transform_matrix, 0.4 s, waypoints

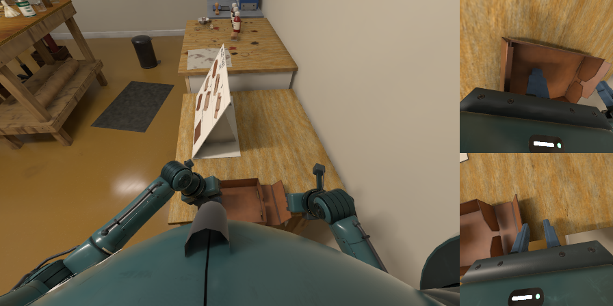R 366 -233 42, 51 2 -86, -1 -100 -3, 29. L 393 11 15, 8 -44 -89, 0 -90 44, 0. Base. Head -5 50. Camera 103 -6 605, 64 -5 -77, -8 -100 0
right matrix: 0.861 -0.009 0.509 0.366 -0.023 -1.000 0.021 -0.233 0.509 -0.029 -0.860 0.042; gripper: 0.029
left matrix: 0.997 0.001 0.083 0.393 0.037 -0.897 -0.440 0.011 0.074 0.441 -0.894 0.015; gripper: 0.000
base: 0.000 0.000 0.000
head: -0.082 0.879

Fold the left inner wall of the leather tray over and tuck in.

right matrix: 0.867 -0.004 0.499 0.366 -0.145 -0.959 0.244 -0.194 0.477 -0.284 -0.832 0.056; gripper: 0.030
left matrix: 0.997 0.002 0.083 0.393 0.038 -0.902 -0.430 0.011 0.074 0.431 -0.899 0.002
